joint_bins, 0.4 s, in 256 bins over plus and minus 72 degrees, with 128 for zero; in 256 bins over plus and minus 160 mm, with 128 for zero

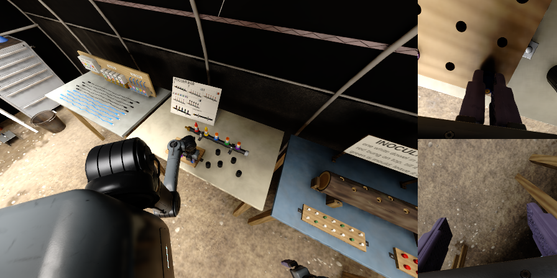R joints 7 -2 -10 92 -2 -99 12, 468 -163 925, 0 0 -100, 0 100 0, 94. L joints 0 -9 76 99 -69 -93 -132, 196 507 868, 0 0 -100, 83 -56 0, 12. Torso joints 597. Base. Head 73 55. Camera 181 69 1720, 16 55 -82, 96 -29 0

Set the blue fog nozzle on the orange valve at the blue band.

128 128 128 128 128 128 128 255 143 130 133 131 136 113 115 1 128 128 128 128 128 128
